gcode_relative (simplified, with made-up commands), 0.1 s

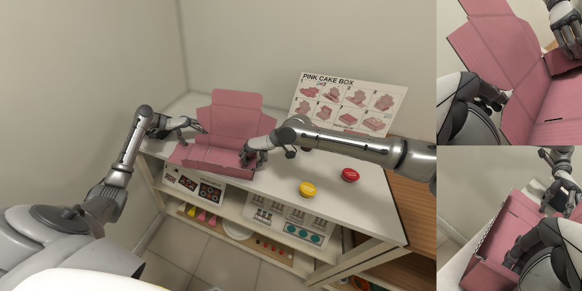R 595 100 906, 0 2 -100, -12 99 2, 25, tips 15 30 133, 24 69 134, 6 73 135, -11 72 132. L 638 394 903, 23 -45 -87, -61 63 -48, 96, tips 11 -1 134, 25 -114 134, 6 -113 135, -11 -113 131. Base. Head 25 43. Camera 128 36 1435, 66 30 -69, 42 -91 0

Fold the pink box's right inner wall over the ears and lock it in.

T1 G91 G1 X0.0 Y0.0 Z0.0 A1.7 B0.3 C0.1 S9.4
T1 M100 (thumb) -0.4 -1.7 1.2
T1 M100 (ring) 0.0 -1.4 0.2
T2 G91 G1 X0.0 Y0.0 Z0.0 A0.0 B0.0 C0.0 S101.9
